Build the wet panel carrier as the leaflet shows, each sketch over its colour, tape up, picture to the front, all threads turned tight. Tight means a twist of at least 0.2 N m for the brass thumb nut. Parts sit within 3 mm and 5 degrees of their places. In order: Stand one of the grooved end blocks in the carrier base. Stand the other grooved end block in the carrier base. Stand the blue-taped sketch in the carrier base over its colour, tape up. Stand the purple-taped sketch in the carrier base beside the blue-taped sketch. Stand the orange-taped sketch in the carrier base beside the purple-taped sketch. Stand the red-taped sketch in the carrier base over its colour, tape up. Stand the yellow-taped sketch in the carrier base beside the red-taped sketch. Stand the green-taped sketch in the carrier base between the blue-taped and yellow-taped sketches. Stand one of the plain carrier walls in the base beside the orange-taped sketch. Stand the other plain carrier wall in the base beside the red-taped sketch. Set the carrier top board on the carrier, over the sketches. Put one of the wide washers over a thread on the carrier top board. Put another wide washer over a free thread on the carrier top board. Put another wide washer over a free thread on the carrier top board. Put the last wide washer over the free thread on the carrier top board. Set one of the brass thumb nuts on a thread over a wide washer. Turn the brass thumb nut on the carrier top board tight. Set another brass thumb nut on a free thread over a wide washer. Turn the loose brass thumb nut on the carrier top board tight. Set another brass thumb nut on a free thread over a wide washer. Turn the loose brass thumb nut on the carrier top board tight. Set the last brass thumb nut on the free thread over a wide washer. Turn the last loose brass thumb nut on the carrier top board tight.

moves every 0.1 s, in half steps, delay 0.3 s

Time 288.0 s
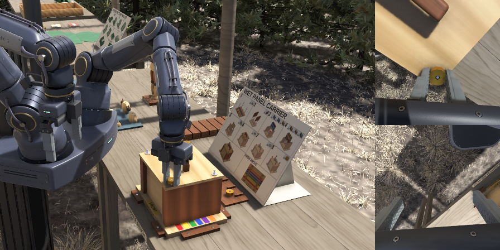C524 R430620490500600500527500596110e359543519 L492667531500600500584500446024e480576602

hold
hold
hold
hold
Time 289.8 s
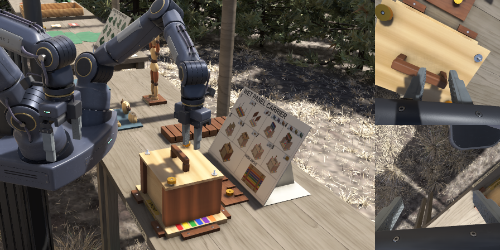C524 R430620490500600500527500596110e359543519 L508652563500600499570500428035e484565632

L547554601502520500500
L540574587500516498500
L528596562500512498500
L519612545500508500500
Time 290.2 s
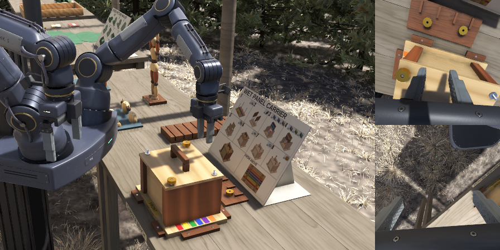C524 R430620490500600500527500596110e359543519 L518657583500600499560500420035e485566648

L510612521500504500500e538566497
L503602510e533562490
L498572502e523544486
L498544500e515530489
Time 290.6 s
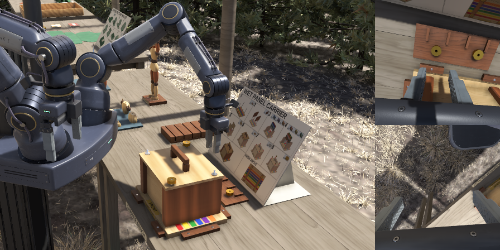C524 R430620490500600500527500596110e359543519 L526678600500600500550500414035e490575654

L498518500
hold
hold
hold
